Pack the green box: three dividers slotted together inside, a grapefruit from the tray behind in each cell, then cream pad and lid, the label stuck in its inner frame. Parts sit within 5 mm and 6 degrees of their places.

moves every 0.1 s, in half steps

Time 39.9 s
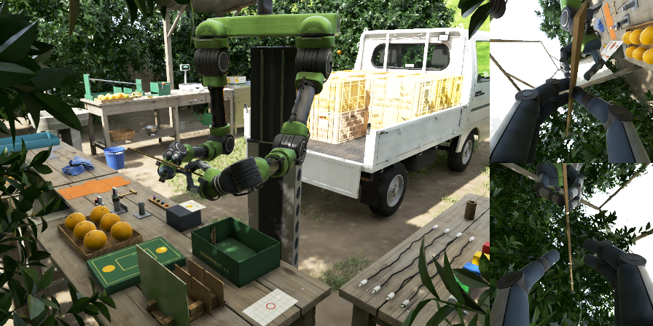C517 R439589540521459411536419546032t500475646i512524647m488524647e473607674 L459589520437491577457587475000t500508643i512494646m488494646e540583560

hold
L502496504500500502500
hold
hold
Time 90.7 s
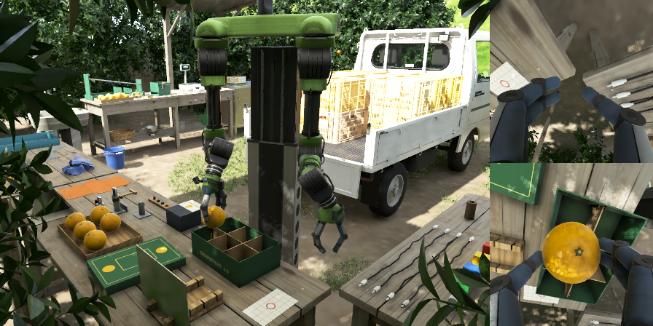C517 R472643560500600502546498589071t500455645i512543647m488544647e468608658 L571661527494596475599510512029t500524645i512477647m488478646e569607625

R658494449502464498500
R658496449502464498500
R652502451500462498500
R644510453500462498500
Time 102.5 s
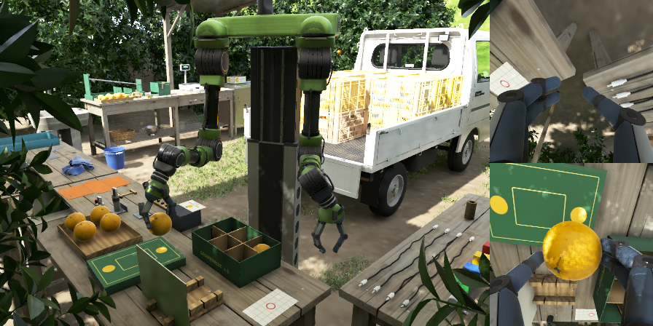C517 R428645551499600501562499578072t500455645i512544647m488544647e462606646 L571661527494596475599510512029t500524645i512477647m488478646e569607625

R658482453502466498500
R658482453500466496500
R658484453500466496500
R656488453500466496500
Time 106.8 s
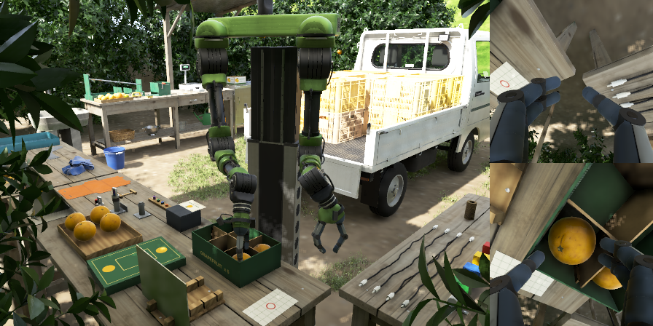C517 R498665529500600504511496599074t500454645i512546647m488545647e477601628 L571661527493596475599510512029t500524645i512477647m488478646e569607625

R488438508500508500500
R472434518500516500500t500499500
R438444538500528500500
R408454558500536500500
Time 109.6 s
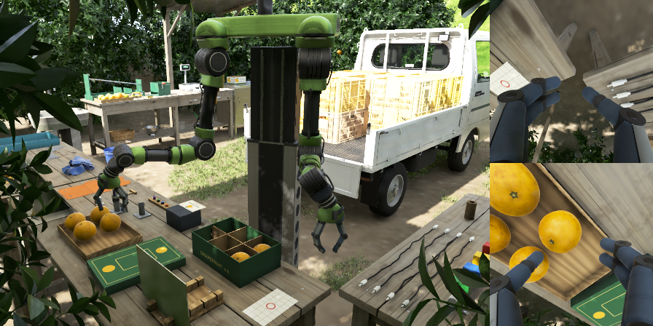C517 R362658609501600500600499503076t500453645i512546647m488546647e452606653 L571660527493596475599510512029t500524645i512477647m488478646e569607625

R466526520500518502500
R486514508
hold
hold
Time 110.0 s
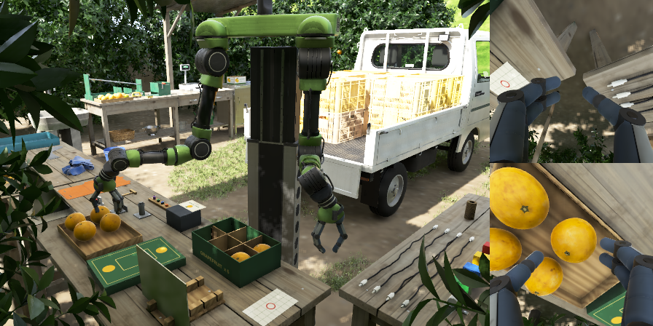C517 R356663612500600500600500493076t500453645i512546647m488546647e449605652 L571660528494596474599510512029t500524645i512477647m488478646e569607625

hold
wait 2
R504500500
hold
hold
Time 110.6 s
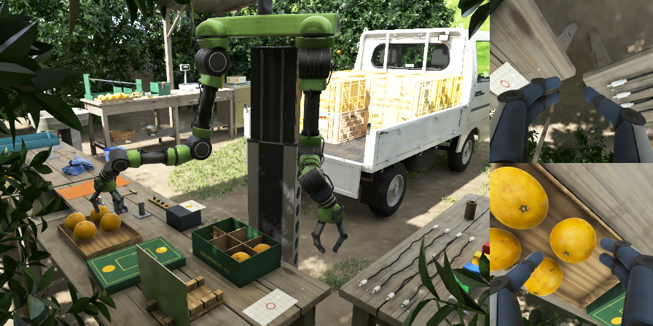C517 R356663612500600500600500493076t500453645i512546647m488546647e449606652 L571660528494596475599510512029t500524645i512477647m488478646e569607625

hold
hold
R504520500t500494500i500506500m500507500
R504542500
R506558500t500495500
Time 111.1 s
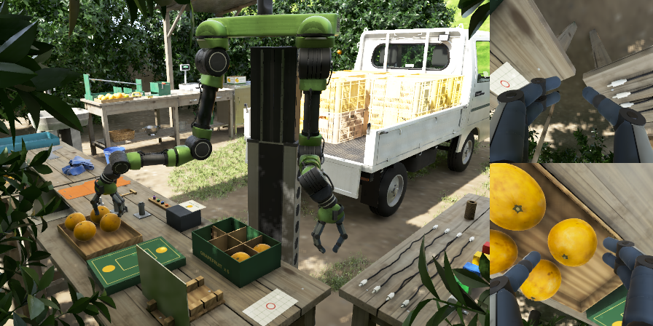C517 R356667612500600500600500493086t500448646i512551647m488551647e449606652 L571660528493596474599510512029t500524645i512477647m488478646e569607625

R504558500
R504540500
hold
hold
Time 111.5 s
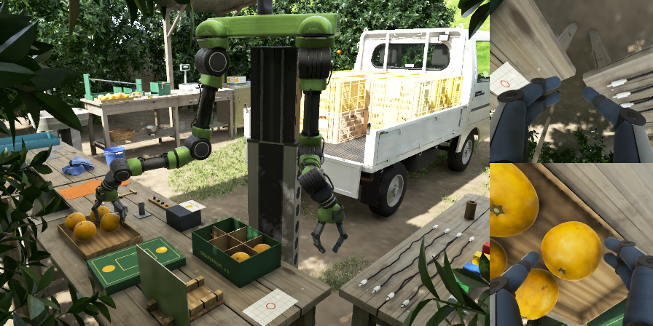C517 R357674611500600500600500493088t500447646i512552647m488552647e449605652 L571660527494596475599510512029t500524645i512477647m488478646e569607625

hold
hold
Rt500508500i500493500m500493500
Rt500512500i500489500m500489500
Rt500512500i500489500m500489500
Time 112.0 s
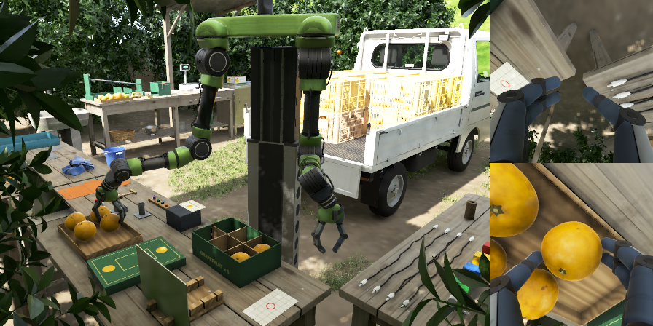C517 R357674611500600500600500493077t500453646i512547647m488547647e449605652 L571660528493596475599510512029t500524645i512477647m488478646e569607625

Rt500501500i500499500m500500499
Rt500507500i500496500m500496500
Rt500514499i500491500m500491500
Rt500516499i500489500m500489500
Rt500517498i500486499m500486499
Ri500485499
Rm500486499
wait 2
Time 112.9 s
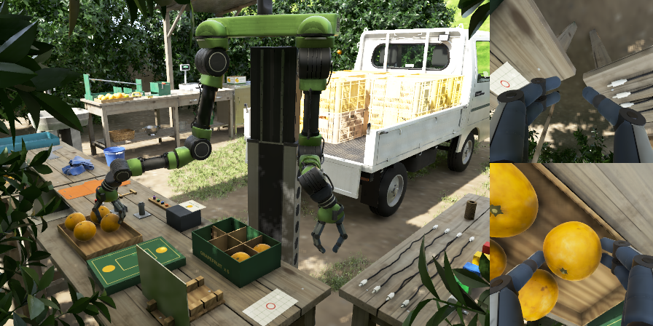C517 R357674611500600500600500493072t500456645i512545647m488545647e449605652 L571660527494596474599510512029t500524645i512477647m488478646e569607625

R502486502
R502466502
R508444500500496500500
R518432496500490500500
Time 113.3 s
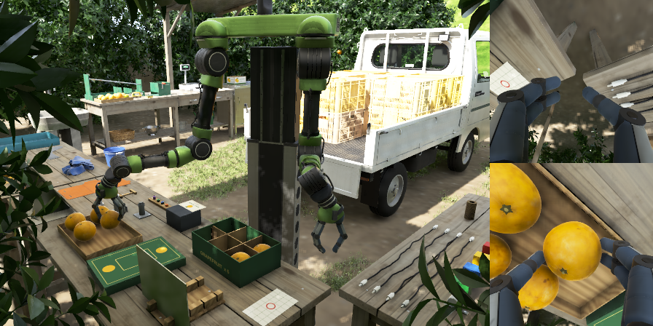C517 R357669611500600500600500494071t500456645i512545647m488545647e449606652 L571660527494596474599510512029t500524645i512477647m488478646e569607625

R544428486500480500500
R580430474500468500500
R614438464500458498500
R638444455500454498500
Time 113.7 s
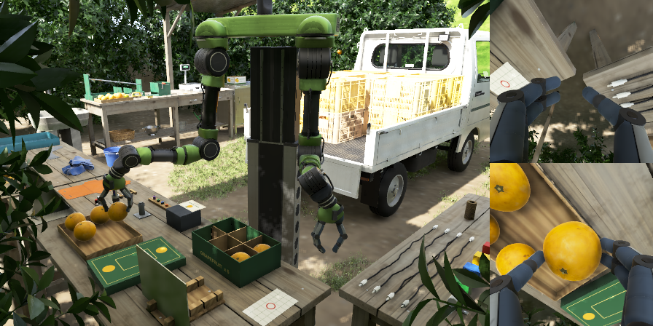C517 R370658607500600500599500512071t500456645i512545647m488545647e457607656 L571660528494596475599510512029t500524645i512477647m488478646e569607625

R650452451500454498500
R654458449500454498500
R656464449500454498500
R656468449500456498500
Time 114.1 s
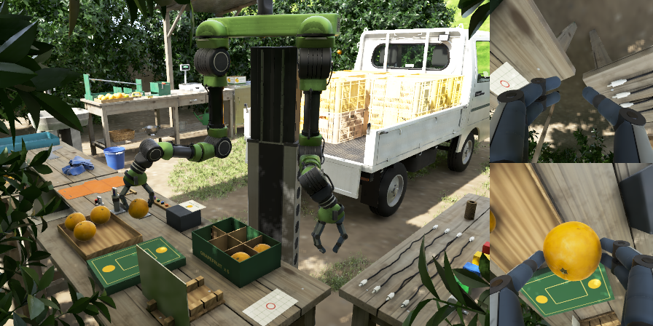C517 R395651599500600501593500538071t500457645i512545647m488545647e470608665 L571661527494596475599510512029t500524645i512477647m488478646e569607625

R658470449500456498500
R658472447500456498500
R658474447500456498500
R658478447500456498500
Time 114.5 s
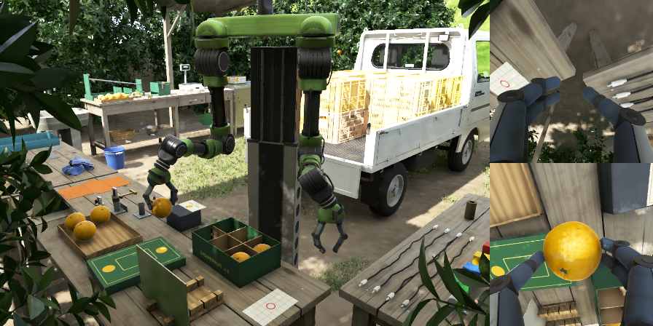C517 R421646590499600501580500560071t500457645i512545647m488545647e474607674 L571661527494596475599510512029t500524645i512477647m488478646e569607625

R658480447500458496500
R660482447500458496500
R660482447500456496500
R660484447500456498500
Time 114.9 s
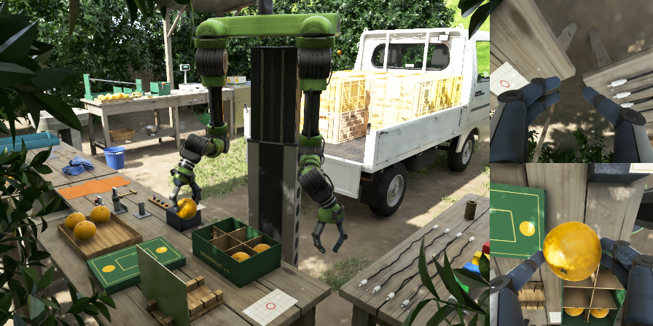C517 R447644581500600502563498577071t500457645i512545647m488545647e470607677 L571661527494596475599510512029t500524645i512477647m488478646e569607625

R660488447500456498500
R660490447500456498500
R660494447502454496500
R660496447502452496500
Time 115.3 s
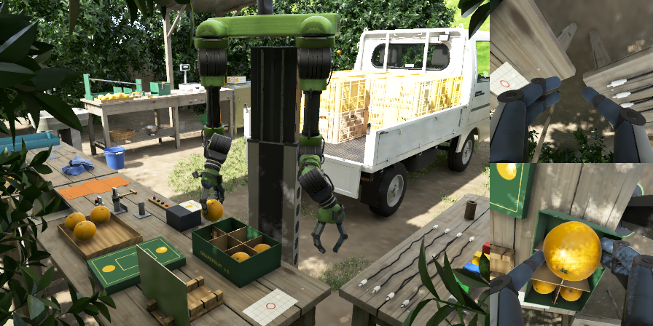C517 R473642573500600503541498591071t500457645i512545647m488545647e466607671 L571661527494596475599510512029t500524645i512477647m488478646e569607625

R656504447500452496500
R650512451500452496500
R626520460500458498500
R592528470500464498500
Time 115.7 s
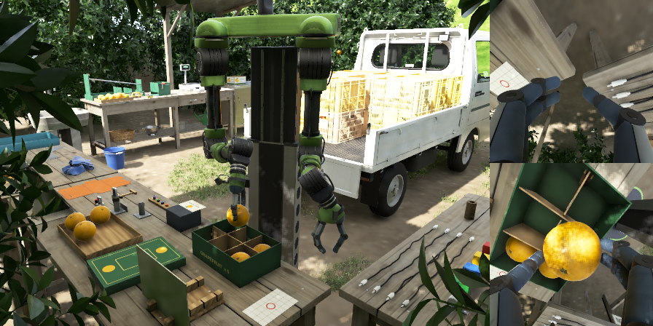C517 R496645565499600504516497599071t500457645i512545647m488545647e468608660 L571661527493596475599510512029t500524645i512477647m488478646e569607625

R556528482500474498500
R528518492
hold
R502500500
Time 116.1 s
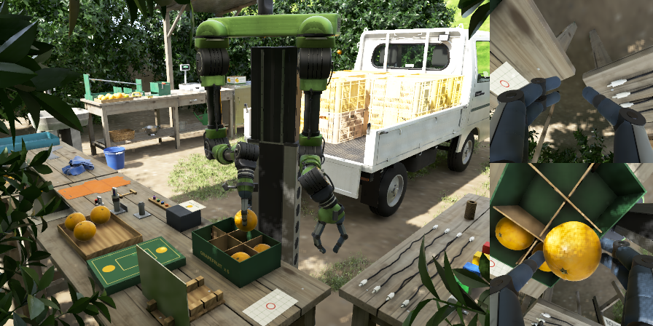C517 R501648563500600504507496600071t500457645i512545647m488545647e469608657 L571661527493596475599510512029t500524645i512477647m488478646e569607625

hold
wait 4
R498498504
hold
hold
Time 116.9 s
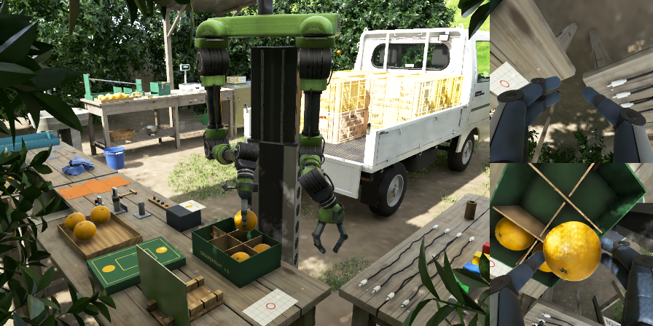C517 R501648563500600504508496600071t500457645i512545647m488545647e469608657 L571661527493596475599510512029t500524645i512477647m488478646e569607625

hold
R498512496500508500500
R498530492500514500500
R498552492498514500500
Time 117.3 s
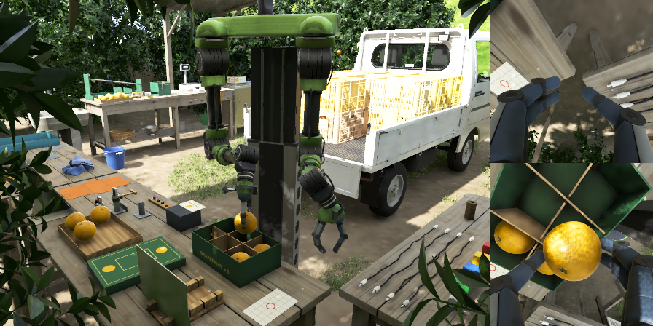C517 R501651562500600504512496599071t500457645i512545647m488545647e470608656 L571661527493596475599510512029t500524645i512477647m488478646e569607625

R500562496
R500564500
R500558502
R498548504
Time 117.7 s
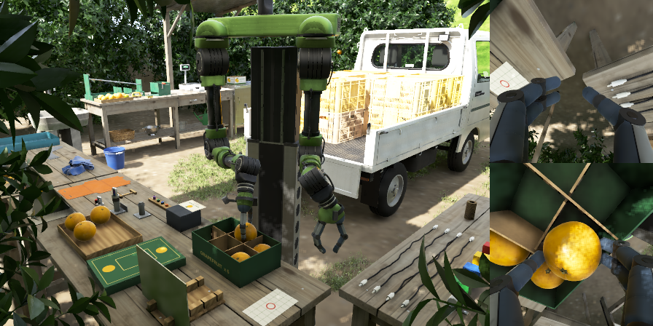C517 R501662562500600503514497599071t500457645i512545647m488545647e469608657 L571661527493596475599510512029t500524645i512477647m488478646e569607625

R498534504
R500520502
hold
R500502502
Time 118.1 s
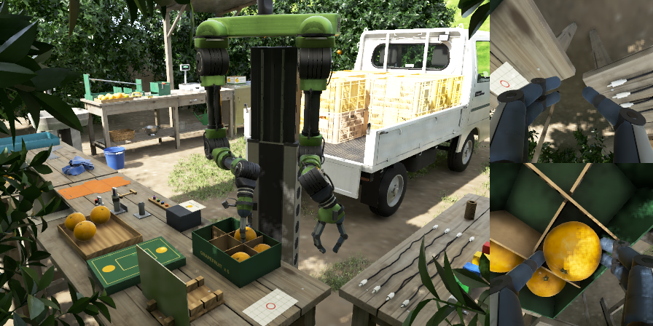C517 R501665562500600503514497599071t500457645i512545647m488545647e469608657 L571661527493596475599510512029t500524645i512477647m488478646e569607625

hold
hold
R500502502t500508500i500493500m500494500
Rt500499500i500500501m500500501
Rt500498500i500502500m500502500
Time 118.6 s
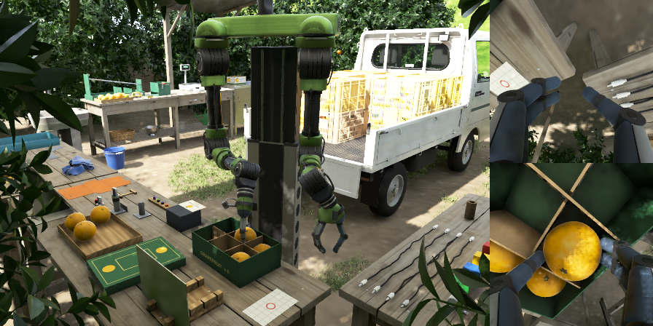C517 R501665562500600503514497599072t500456645i512546647m488545647e469608657 L571661527493596475599510512029t500524645i512477647m488478646e569607625

hold
R500488504
R500466504
R492444504500504502500t500498500m500502500
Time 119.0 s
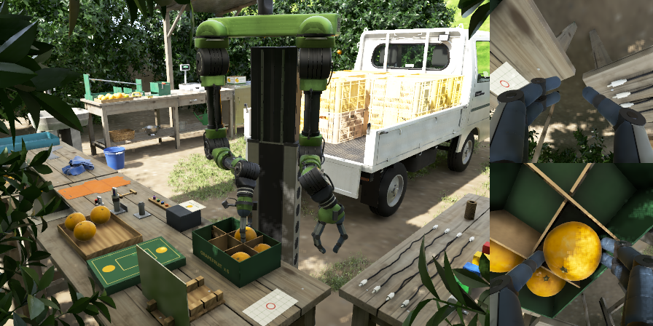C517 R501664562501600503514497599074t500456645i512547647m488546647e469608657 L571661527493596475599510512029t500524645i512477647m488478646e569608625

R478430506498510502500t500497500
R450438512498518504500i500499500m500499500
R412448520498524506500
R378460526498528508500
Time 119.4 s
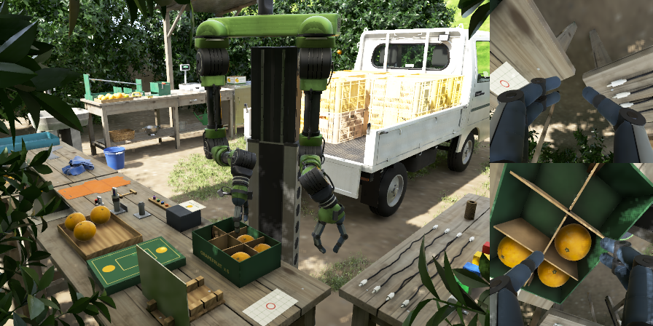C517 R494654563499600502522498598076t500453645i512546647m488546647e468608659 L571661527493596475599510512029t500524645i512477647m488478646e569607625

R354472531500530508500
R344480535498532508500
R340486535498532508500i500500499
R338490535498532510500
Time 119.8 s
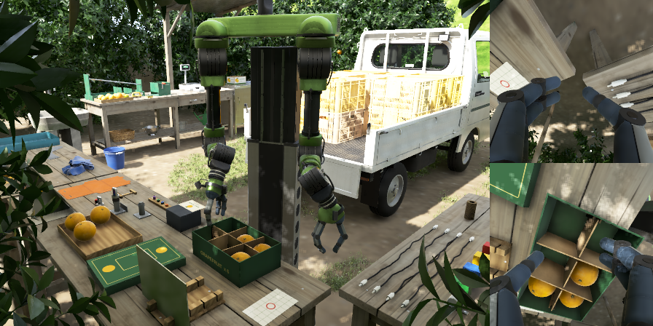C517 R469650568496600502539500592076t500453645i512546647m488546647e466608667 L571661527493596475599510512029t500524645i512477647m488478646e569607625

R338492535498530510500
R338494535500530510500
R338496535500528508500
R338500535498528508500
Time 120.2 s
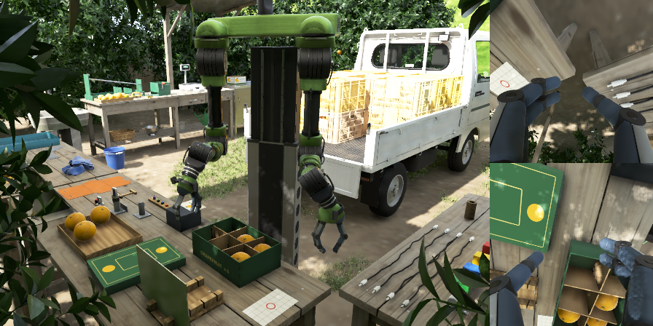C517 R442649573492600503554502584076t500453645i512546646m488546647e468607671 L571661527493596475599510512029t500524645i512477647m488478646e569607625

R336502535498528510500
R338504535498530510500
R338504535498530510500
R336506533498528510500
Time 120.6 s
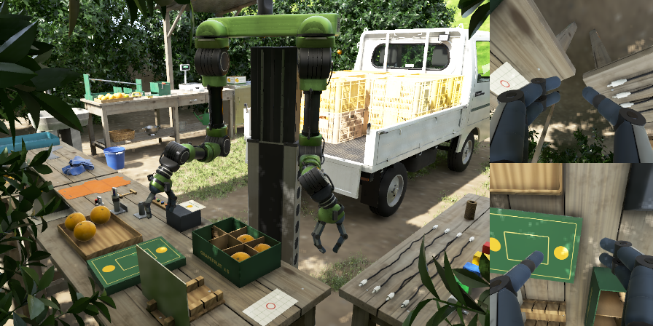C517 R416649578489599503567505574076t500453645i512546646m488546647e469608667 L571661527493596475599510512029t500524645i512477647m488478646e569607625

R336508533498528510500
R336510533500528510500
R336512533500530510500
R338514535500530508500
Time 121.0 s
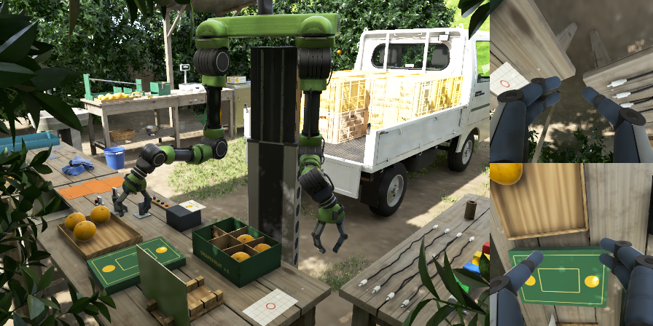C517 R389651583485599505578509562076t500453645i512546646m488546647e464608659 L571661527493596475599510512029t500524645i512477647m488478646e569607625

R338516533498530510500
R338518533498530510500
R338522533498530510500
R344528531498530510500
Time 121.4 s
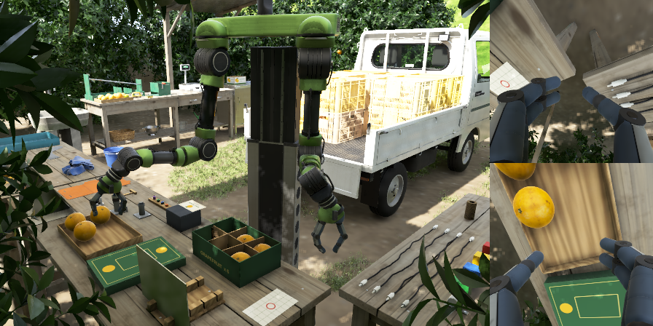C517 R362654588482598507587513548076t500453645i512546646m488546647e453606650 L571660527493596475599510512029t500524645i512477647m488478646e569607625

R354534531498530510500
R378538524498528508500
R412540518498524508500
R448534510498518506500
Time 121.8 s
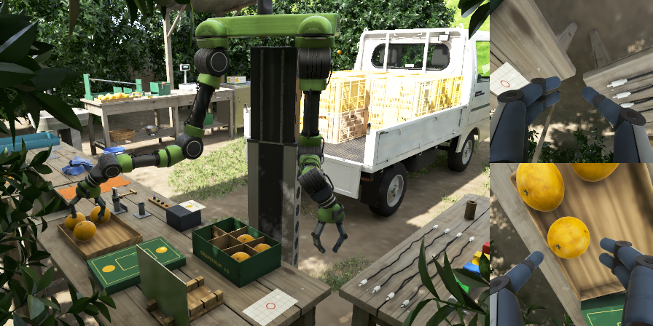C517 R342659592479597509593516534076t500453645i512546646m488546647e439601643 L571660527493596475599510512029t500524645i512477647m488478646e569607625

R476520504
hold
hold
hold
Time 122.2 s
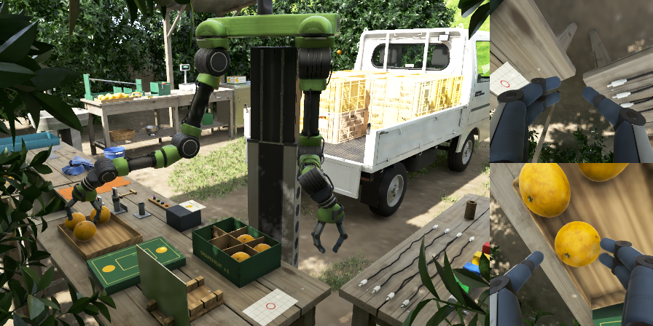C517 R337663593478597510594519528076t500453645i512546646m488546647e437600641 L571660528493596474599510512029t500524645i512477647m488478646e569607625

hold
hold
R502498500
R504498500
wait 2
